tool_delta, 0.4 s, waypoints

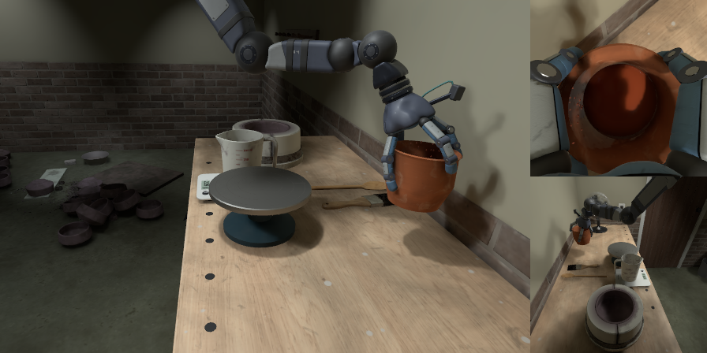R 333 241 631, 45 84 -29, -88 37 -30, 135, tips 0 -65 150, 61 2 147, -1 86 144, -81 2 147. Base. Camera 1229, 1 39 92, 100 -3 0

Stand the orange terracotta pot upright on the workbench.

R483527556503498494485t499518500i458505494m492454505r544513503 B500500500
